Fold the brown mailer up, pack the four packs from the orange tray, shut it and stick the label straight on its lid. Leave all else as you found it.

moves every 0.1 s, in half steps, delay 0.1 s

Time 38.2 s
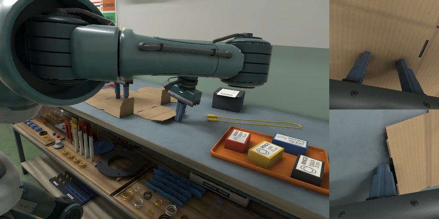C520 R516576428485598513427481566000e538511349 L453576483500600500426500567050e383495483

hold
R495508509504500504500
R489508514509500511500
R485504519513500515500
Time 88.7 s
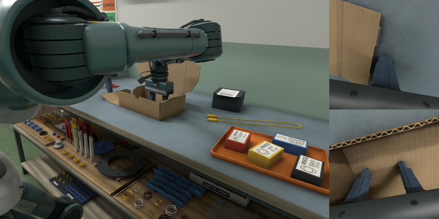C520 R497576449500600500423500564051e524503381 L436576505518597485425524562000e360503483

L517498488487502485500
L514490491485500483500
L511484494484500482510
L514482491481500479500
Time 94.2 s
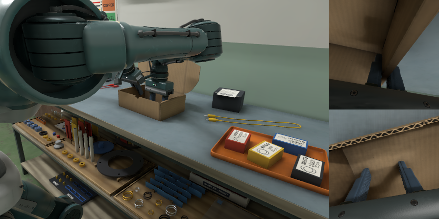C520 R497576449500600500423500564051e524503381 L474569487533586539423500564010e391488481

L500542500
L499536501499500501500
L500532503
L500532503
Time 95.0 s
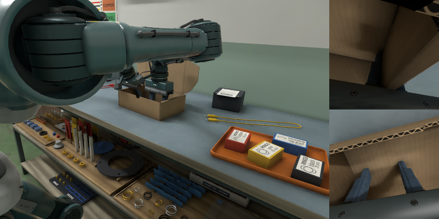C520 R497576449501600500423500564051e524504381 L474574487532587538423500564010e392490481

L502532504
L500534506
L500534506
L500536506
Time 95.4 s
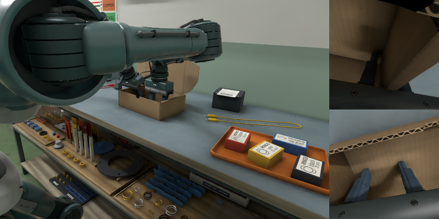C520 R497576449501600500423500564051e524504381 L474574487532587537423501564024e392491481

hold
L500534506504500498506
L500522506
L499510507
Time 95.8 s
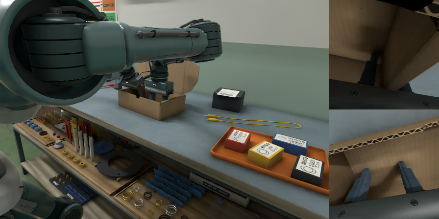C520 R497576449501600500423500564051e524504381 L474574487532588536424501565028e392491481

L499498507
L500490506
L502492504
L503496506
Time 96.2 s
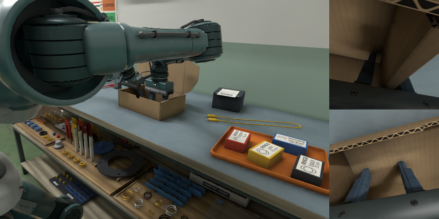C520 R497576449500600500423500564051e524504381 L474573487532587537424500565030e391490481

hold
hold
R500526500 L503502500500498500505
R500522500 L503498497500498500510
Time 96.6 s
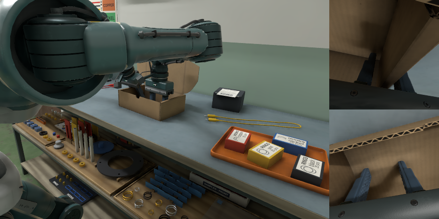C520 R497576449500600500423500564051e524503381 L474572487532586538424500564030e391490481

L504482498
L500464500499500501496
L491438492490500507500e486458492
L484420485482500513464
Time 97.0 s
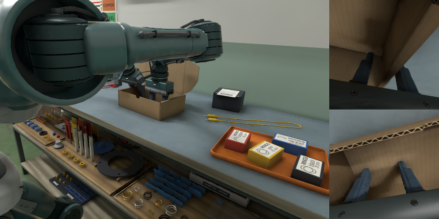C520 R497576449500600500423500564051e524503381 L474568487532587539423500564036e391488480

L473412491478500515500
L465418505475500515500
L453440532472502512500
L445460558470502508500
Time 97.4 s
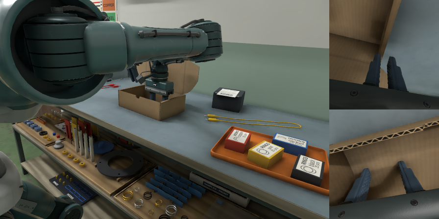C520 R497576449500600500423500564051e524503381 L469551485524594526423502564009e384479479

L445474575469502506500
L461478579469502506500e480518506
L498484578473502508500e533516503
L534486574479502508500e579516498
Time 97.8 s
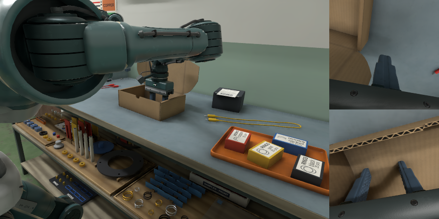C520 R497576449500600500423500564051e524503381 L458543498519598505424512563000e375483481

L562490554482504508500e612518490
L573492534485502507500
L571498501490502504500
L557502472
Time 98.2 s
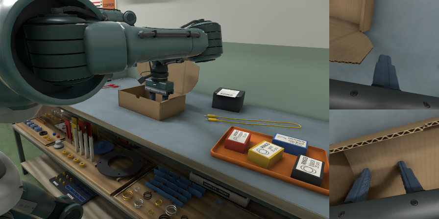C520 R497576449500600500423500564051e524503381 L468539510514598490424517563000e395487479

L525502465
L491500475503498497500
L473502479503498489500
L474502475500498480500e417490520
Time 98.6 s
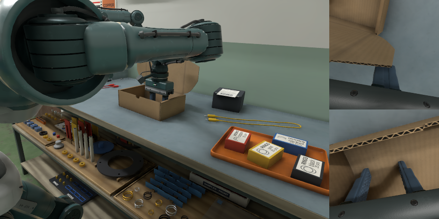C520 R497576449500600500423500564051e524503381 L474539504514598489424518563000e398487478

L482500469498498473500
L488500464501498470500
L495500459506498470500
L505500455511498471500
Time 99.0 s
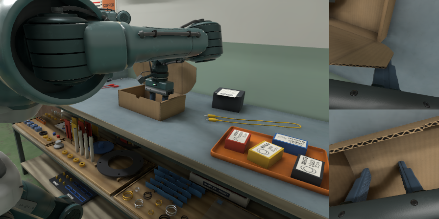C520 R497576449500600500423500564051e524503381 L470539497531594490427530562000e380486481

L517498447516498474500
L528498444519496480500
L534500452524494490500e512468490
Re499504501 L537500464525494499500e538458486
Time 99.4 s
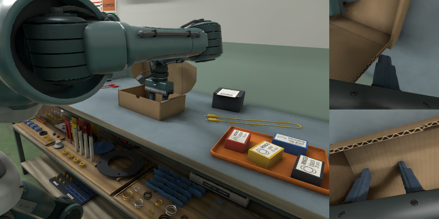C520 R497576449500600500423500564051e524503381 L471539487548588502432536564000e371485481

L543500469526494505500
L550500473523496508500
L552504489520496511500
L552504500517494511500
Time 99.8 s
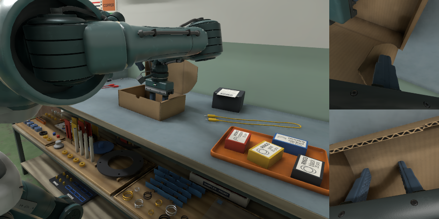C520 R497576449500600500423500564051e524503381 L479539481546587520428523566000e381477478

L547504509516494510500
L539504515512496508500
L524504512506498506500
L512504508503500503500
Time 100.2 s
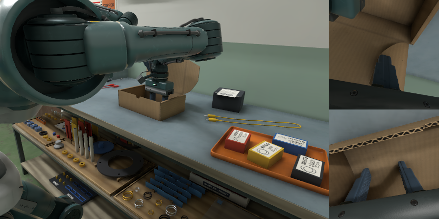C520 R497576449500600500423500564051e524503381 L488539482539587531425510565000e394475475

hold
hold
L461518474478500515540e480500506
R501514499500500500460 L425534445458500529540e475508512
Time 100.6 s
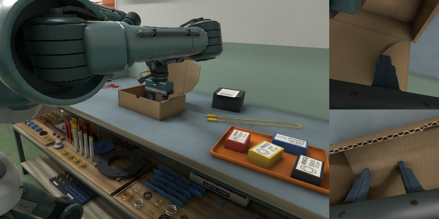C520 R497576449500600500423500564051e524503381 L489539482538587533425508565000e396475474

R504476498500500500460 L429554432454500545540
R508428497499498501460 L457574437463502550537
R514390497501498501460 L482598450474504542500
R520384491 L492618468485502527500e558556497
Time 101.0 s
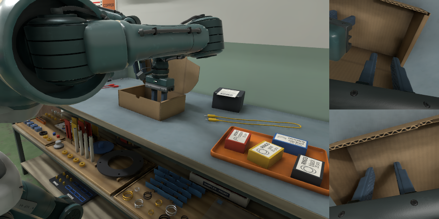C520 R498570449500600500423500564031e524499380 L477549471512599507423505563031e397479476

R539404479504500504500 L498614484
R566428466506500508500 L504590493
R587452455510500510500 L504562496500500500500
R597468457514500505500e539496413 L501542499
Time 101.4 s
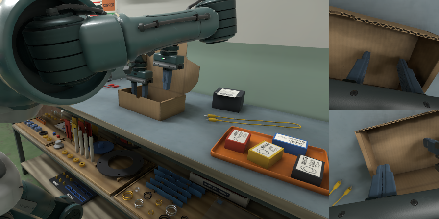C520 R506549445497600503423496564000e529491371 L476571466500600500423500564050e406490476

R607478463517500500500e532500417 L501530501
R610484475517502497500e522504433 L500526500
R605488506511502500500 L500528500
R594488540503500506500
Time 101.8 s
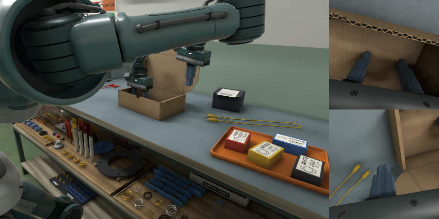C520 R527543437496599514423488563000e536491354 L476576466500600500423500564050e407493476

R564490563496498510500
R537490574492498512500
R510494573492498512500
R476498563
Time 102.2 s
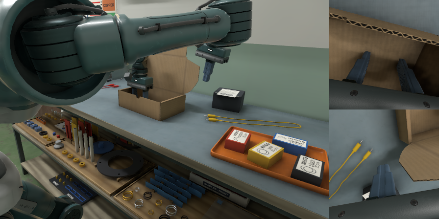C520 R542540447490599513424483563000e531493367 L476576466500600500423500564050e407493476

R454502542
R461502509
R477500484506500500500
R484502471514500505500
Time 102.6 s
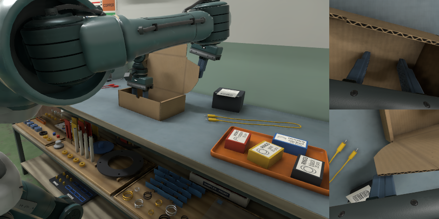C520 R535540455487598511424483562000e526493376 L476576466500600500423500564050e408493476

R478502474521500507500
R471502478527502506500
R464502483528502502500
R457502490531504499500
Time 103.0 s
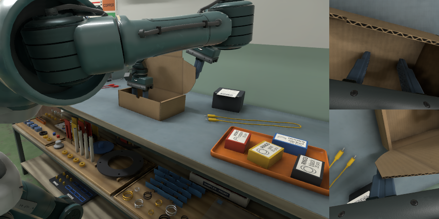C520 R531540449485595526425472560000e534494361 L476576466500600500423500564050e408493476

R450500500531504494500e514500447
R442500511525504488500
R444500521519504483500 L500528500
R451500528511504477500
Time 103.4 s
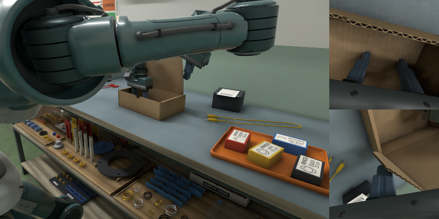C520 R521539448491589546425464555000e538495349 L476576466500600500423500564050e407493476

R460500531502506474500
R463500539497506475500
R469500547495504476500
R484504551494504478500
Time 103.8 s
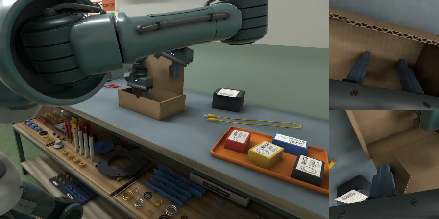C520 R512539453509587549422475557000e535490356 L476576466500600500423500564050e408493476

R496504551492504482500
R503506547494504486500
R508504538496504490500
R508504521497502494500
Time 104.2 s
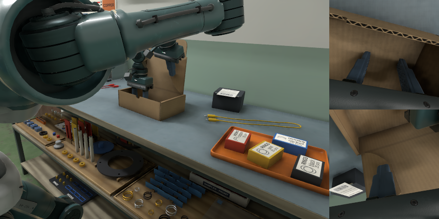C520 R510539462522587545421489561000e529487369 L476576466500600500423500564050e408493476

hold
hold
hold
hold
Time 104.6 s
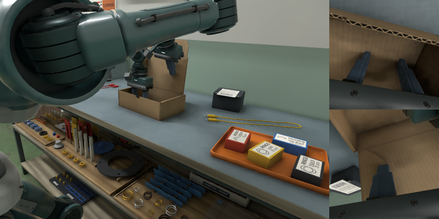C520 R511539464524587543422491561000e527487372 L476576466500600500423500564050e408493476

R504504504
R506506506
hold
hold
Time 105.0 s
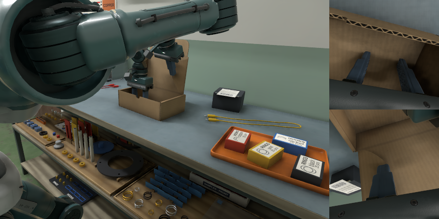C520 R511539465524587544422491561000e527487372 L476576466500600500423500564050e408493476

hold
R481498459497500503500
R461490416493500504530
R466486391478500512500e520474442
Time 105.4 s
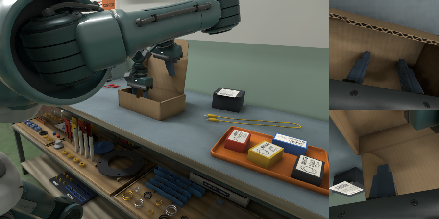C520 R508539459524587542422491562000e528486370 L476576466500600500423500564050e408493476

R487486389464500521500e516476446 L500520500500500500490
R510490394453498527500e514490456 L499476499
R529494403451498528540 L496424499
R549502405458498524540 L492378503500504497500e466436498
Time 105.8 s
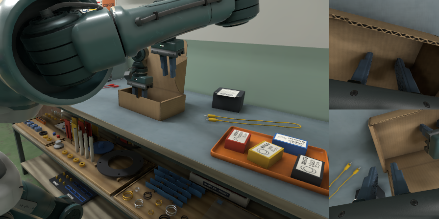C520 R507537437510598519422496563029e532483359 L476572466499600500423499564040e407492476

R567510404469496518540 L480370509498510496500e453436500
R581522409482494510534 L464384524497524492500e428450509
R587528417492494503500 L447400541497534486500e406470518
R587532423497494500500 L432410557495544482500e389488521
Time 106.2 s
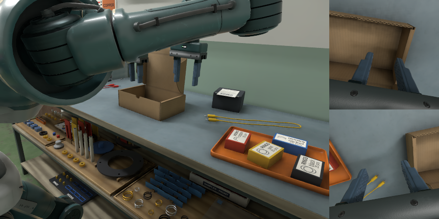C520 R522539418499600501421499561065e536487346 L471547469504600499431504572040e397480476

R589532424499494499500 L425418561495548482500e387502517
R590532423500494500500 L424424563495550482500e396512511
R590532423500494500500 L424424563495550482500e405514504
R589532424500494500500 L424424563495550482500e421514499
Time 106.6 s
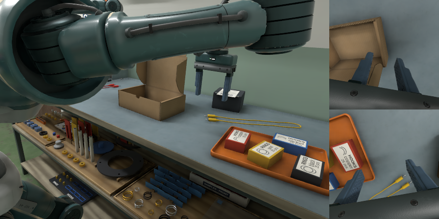C520 R540546402499600500418499557077e538493329 L455530482517598491461515591040e374479480

R584530429499494499500 L425424561495550482500e435512496
R575528436499496499500 L432430554494546483500e455508495
R560522449 L443444545497538486500
R536512471500498500500 L467468526498522493500
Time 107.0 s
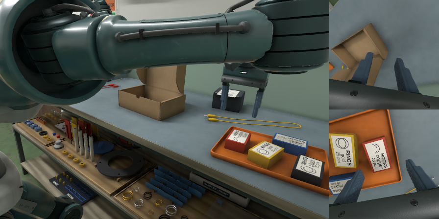C520 R557552387499600500416500554077e537497316 L441514494526595480495522597040e360482479

L488490510500508497500
hold
hold
hold
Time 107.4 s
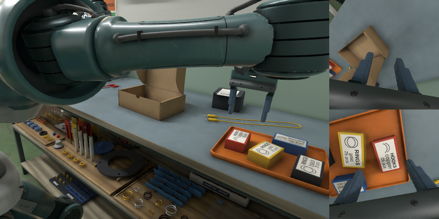C520 R560552385499600500415499553077e537499314 L438511496527594478502522598040e358482479

hold
R497500500 L501500499
R496498499 L500498497
L500498497
R499498499
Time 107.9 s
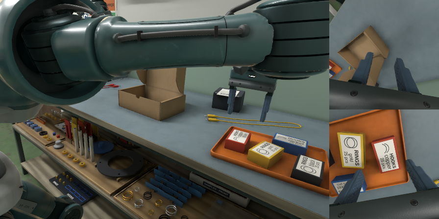C520 R559552385499600500415500553077e537498313 L438511496526594478502522598040e358482479

hold
hold
R496532504
R493564507500498500500
R492578509500496500500
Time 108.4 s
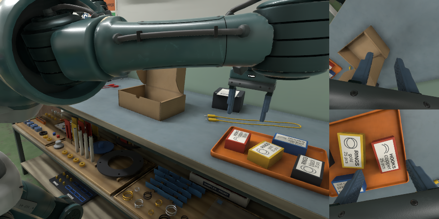C520 R559554385499600500416500553077e537499313 L438511495527594479502522598040e358482479

R493572507
R496558504
R499544501501500499460
R500524500501500499460
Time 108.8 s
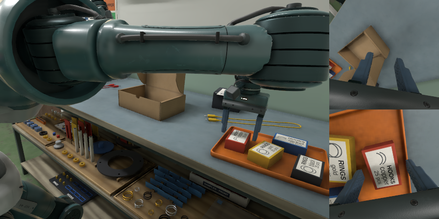C520 R557569386499600500414499552077e537503315 L438511496526594478502522598040e358482479

R501508499500500500460
R500500500500500500460
R500500500500500500460
R500500500500500500490
